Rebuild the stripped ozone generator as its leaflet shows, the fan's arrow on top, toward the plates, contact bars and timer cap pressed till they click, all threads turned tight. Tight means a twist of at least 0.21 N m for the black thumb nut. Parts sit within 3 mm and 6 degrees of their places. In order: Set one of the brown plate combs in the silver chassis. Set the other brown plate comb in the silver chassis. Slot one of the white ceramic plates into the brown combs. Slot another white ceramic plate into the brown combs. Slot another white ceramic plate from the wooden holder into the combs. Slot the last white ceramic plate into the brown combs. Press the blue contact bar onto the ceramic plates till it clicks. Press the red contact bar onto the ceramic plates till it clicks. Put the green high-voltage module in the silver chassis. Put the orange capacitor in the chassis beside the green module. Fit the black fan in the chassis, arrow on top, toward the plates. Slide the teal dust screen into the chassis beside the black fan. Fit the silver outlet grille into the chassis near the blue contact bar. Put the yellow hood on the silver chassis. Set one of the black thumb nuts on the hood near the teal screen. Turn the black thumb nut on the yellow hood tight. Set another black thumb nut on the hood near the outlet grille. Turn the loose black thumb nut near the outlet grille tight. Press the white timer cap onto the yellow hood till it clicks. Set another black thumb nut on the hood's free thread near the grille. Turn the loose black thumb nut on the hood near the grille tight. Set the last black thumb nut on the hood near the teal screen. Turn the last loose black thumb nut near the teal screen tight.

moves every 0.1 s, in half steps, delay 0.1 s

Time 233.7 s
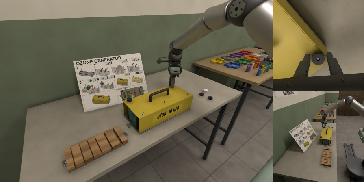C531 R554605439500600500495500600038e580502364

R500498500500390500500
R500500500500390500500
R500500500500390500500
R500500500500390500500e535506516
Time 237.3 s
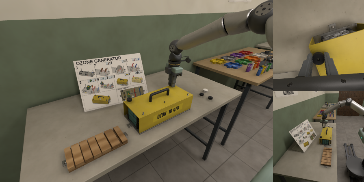C531 R554604439500600500522500403025e606509375

R498500501500610500500e478488491
R498502501500610500500
R498502501500612500500
R498502501500610500500
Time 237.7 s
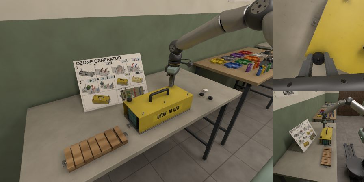C531 R554604439500600500442500419025e601506372

R499502503500610500500
R499502503500610500500
R499502503500610500500e473494490
R499502503500610500500
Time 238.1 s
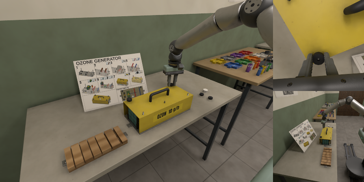C531 R554605439500600500401500490025e594503369

R501502502500610500500
R501502502500610500500
R501502502500610500500
R501502502500610500500
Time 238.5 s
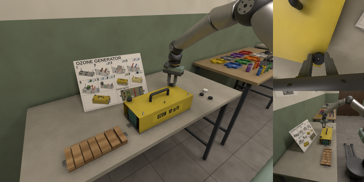C531 R554605439500600500427500568025e587502367

R501502502500610500500e476502491
R501502502500610500500
R500502500500610500500
R500502500500610500500
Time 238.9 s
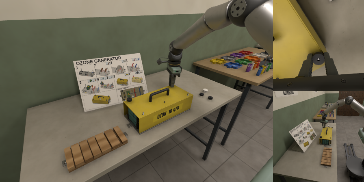C531 R554605439500600500502500600025e581502364

R500502500500602500500
R500502500500564500500
hold
hold
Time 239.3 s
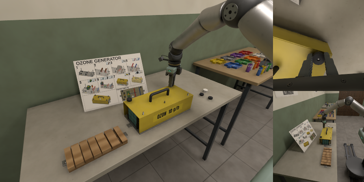C531 R554605439500600500558500581025e575503362

hold
hold
R500502500500500500513
hold
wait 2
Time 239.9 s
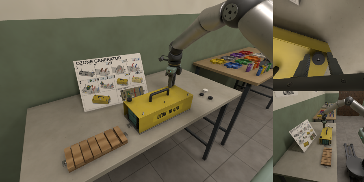C531 R554605439500600500558500581038e575503362

R500498500500492500500
R500500500500452500500
R500500500500412500500
R501500502500394500500
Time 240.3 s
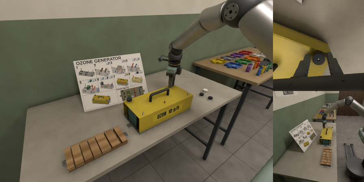C531 R554605439500600500545500590038e576502363

R501500502500390500500e537498515
R500500500500390500500
R500498500500390500500
R498500501500390500500
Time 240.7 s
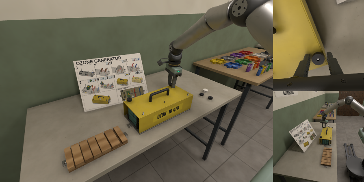C531 R554605439500600500464500593038e583502365

R500500500500390500500
R502500499500390500500
R500500500500390500500
R500502500500390500500e535510516
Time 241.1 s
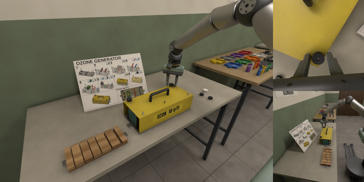C531 R554605439500600501406500535038e590502368

R500500500500392500500
R502500499500392500500
R500500500499390498500
R500500500499390498500
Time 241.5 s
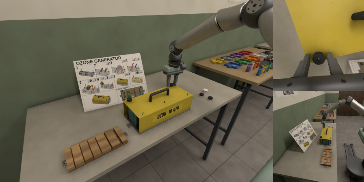C531 R554605439500600500411500454038e597504371

R500500500500390500500
R500500500500390500500
R500500500500390500500e532518515
R500500500500390500500
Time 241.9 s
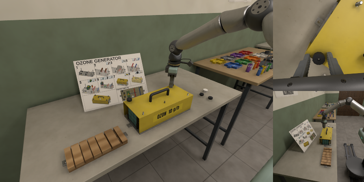C531 R554605439500600500476500403038e602507373

R500500500500390500500
R497502499500390500500
R500502500500390500500
R502500499500390500500
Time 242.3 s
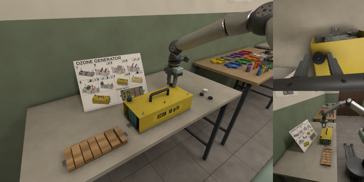C531 R554605439500600500557500418038e608511376

R500500500500390500500
R498500501500390500500e525524513
R500500500500398500500
R500500500500438500500
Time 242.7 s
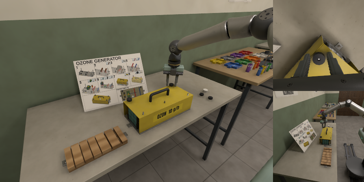C531 R554605439500600500599500488038e613515378

R500500500500480500462
hold
R500500500500500500500
hold
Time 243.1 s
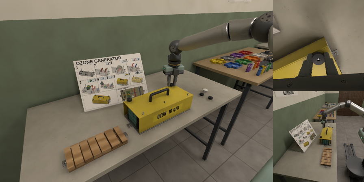C531 R554605439500600500599500516025e615517379

R500500500500508500500
R500500500500550500500
R500500500500592500500
R500500500500610500500
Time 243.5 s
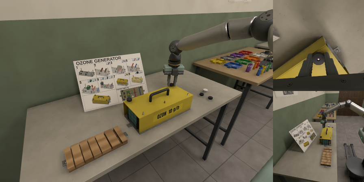C531 R554605439500600500600500490025e614515378

R500500500500614500500e480484492
R500500500500616500500
R500500500500616500500
R498500501500614500500
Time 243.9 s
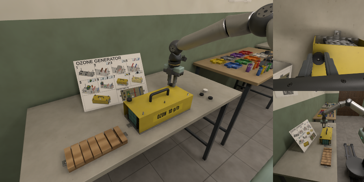C531 R554605439500600500556500417025e609511376

R498500501500614500500
R498500501500614500500
R498500501500614500500e476488491
R498502501500616500500
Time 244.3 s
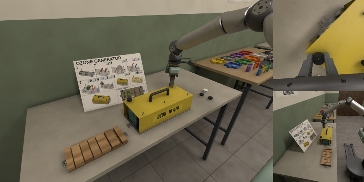C531 R554605439500600500472500404025e603507373

R498502501500616500500
R499502503500614500500
R499502503500614500500
R499502503500616500500
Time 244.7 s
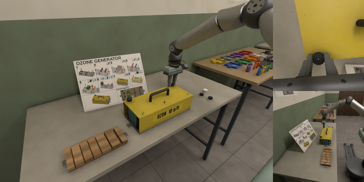C531 R554605439500600500408500460025e597504371

R499502503500616500500
R501502502500614500500e473496490
R501502502500614500500
R501502502500616500500
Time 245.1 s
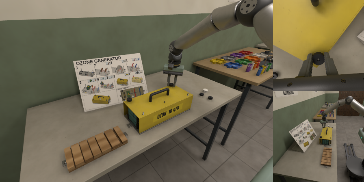C531 R554605439500600500411500545025e590502368

R501502502500608500500
R501502502500568500500
R500502500500526500500
hold
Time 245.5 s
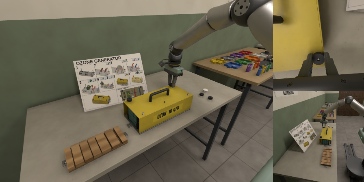C531 R554605439500600500453500588025e584502366

hold
R500502500500504500515
hold
hold
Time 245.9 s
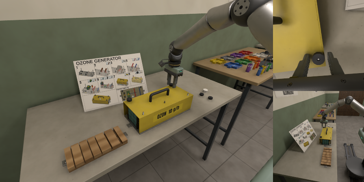C531 R554605439500600500454500589040e584502366

hold
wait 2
R500484500
R505470503500498500500
R534468512500484500500
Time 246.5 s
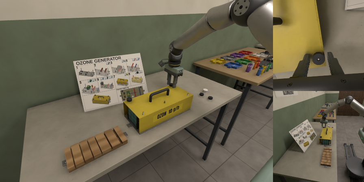C531 R554604439500600500455500589040e584501365

R566480522500468500504
R591500533500458500500e562502522
R605518537500452500507e570514527
R609530537500448500500e568522528
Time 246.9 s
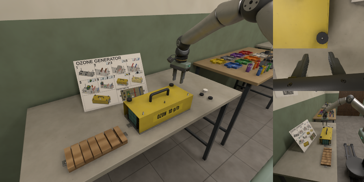C531 R567600443500600500437500578044e593500367

R609532535500448500500e566528528
R607530538500448500500e566532527
R609534537500448500505e566538527
R607536536500450500500e565544525
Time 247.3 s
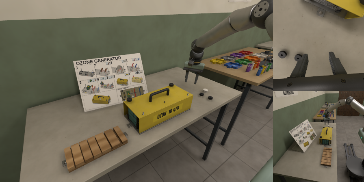C531 R591606451500600500412500547047e608506373

R605536537500450500500e564552523
R600540534502452499500
R586542530502458499500
R558536521500472500500
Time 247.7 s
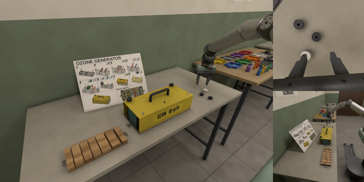C531 R614615459500600500401500511052e622517378

R531530511500486500500
R511516503502494499500
hold
hold
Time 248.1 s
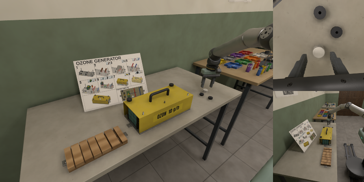C531 R623621462500600500400500496052e627524380

hold
R498512501
R498522501
R500530500499500498500
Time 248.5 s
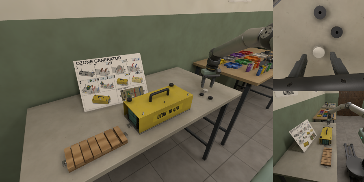C531 R623622462500600500400500496052e627524380

R500530500
R498528501
R500524500
R500512500
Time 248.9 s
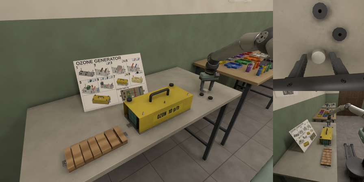C531 R623628462501600500400501496052e626528382

R500504500
hold
R500500500500500500460
R500500500500500500460
R500500500500500500460
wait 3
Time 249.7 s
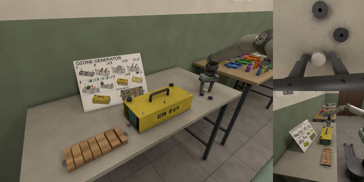C531 R623630462501600500400501496052e626529382

R500500500500500500466
hold
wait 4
R500482500
R497460499
